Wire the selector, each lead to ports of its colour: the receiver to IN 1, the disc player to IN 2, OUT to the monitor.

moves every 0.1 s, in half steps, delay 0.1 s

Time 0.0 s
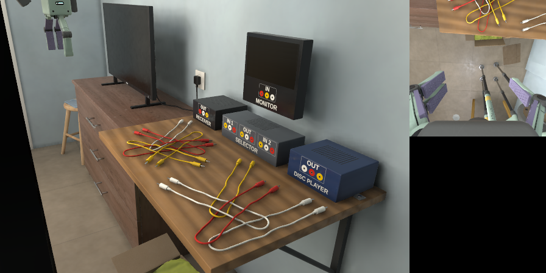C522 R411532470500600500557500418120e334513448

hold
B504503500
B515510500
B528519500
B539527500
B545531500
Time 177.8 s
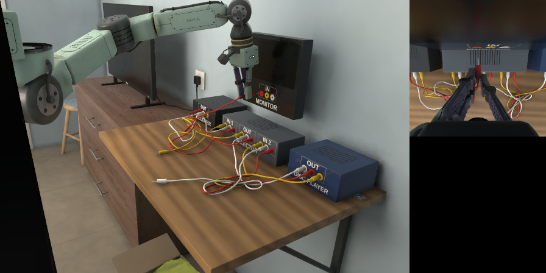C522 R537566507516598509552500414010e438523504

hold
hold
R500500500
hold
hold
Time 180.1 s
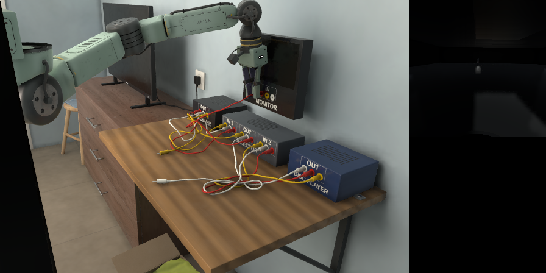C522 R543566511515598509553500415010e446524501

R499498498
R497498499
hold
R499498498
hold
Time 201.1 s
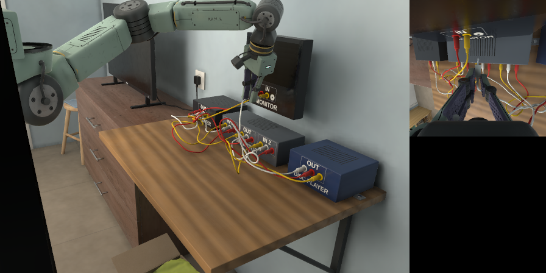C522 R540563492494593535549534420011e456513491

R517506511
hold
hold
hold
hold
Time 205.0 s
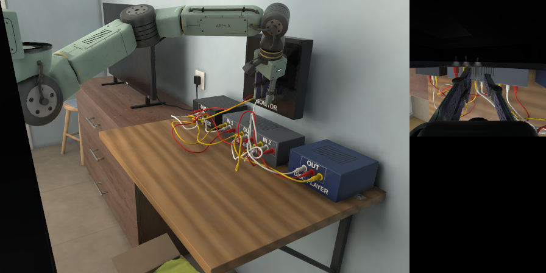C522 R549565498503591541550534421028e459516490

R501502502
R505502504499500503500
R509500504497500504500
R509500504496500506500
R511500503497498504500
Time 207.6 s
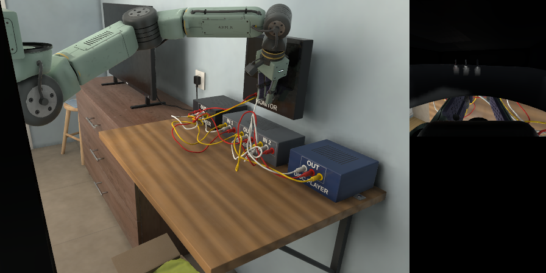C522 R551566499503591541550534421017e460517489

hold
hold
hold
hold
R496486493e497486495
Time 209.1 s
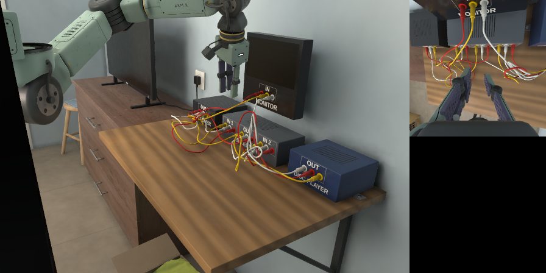C522 R519556482503596528552523418028e434508499

R387494472484498504500e406510523
R390494473483498502500e405512517
R388494474481498503500e402518514
R390494473481498503500e404524511
R390494473482498505500e406526505
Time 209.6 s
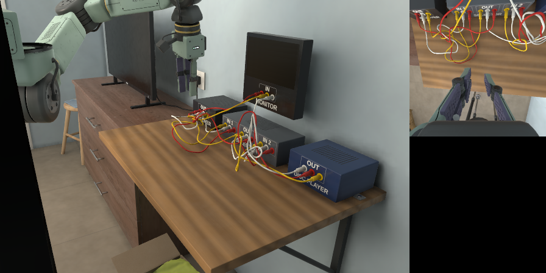C522 R490554475502599515553511416028e409511504

R392494474484500504500
R401494477484500504500
R426496482487500502500
R451496487492500502500e448502486
R477498494e470488486
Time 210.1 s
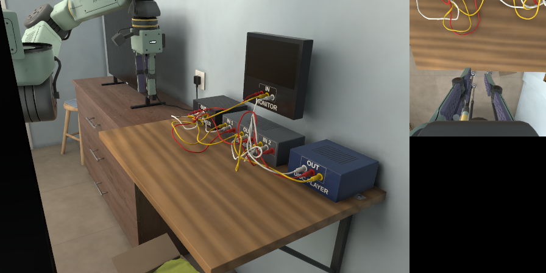C522 R464552469501600502553501415028e386518505

Re490490494
hold
R500502500498500501500
hold
hold
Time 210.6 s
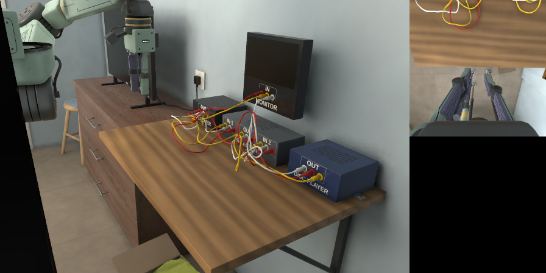C522 R461552468500600500553500415028e382517503

hold
hold
hold
hold
hold
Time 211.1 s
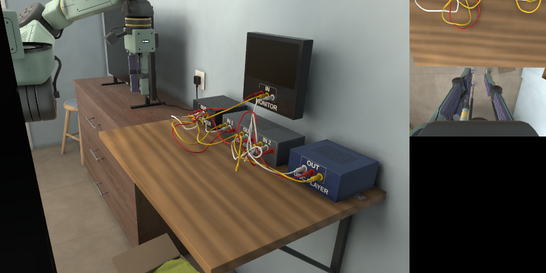C522 R461552468500600500553500415028e382517503

hold
hold
hold
hold
hold
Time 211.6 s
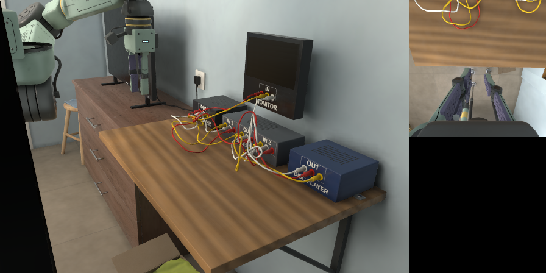C522 R461552468500600500553500415028e382517503

done
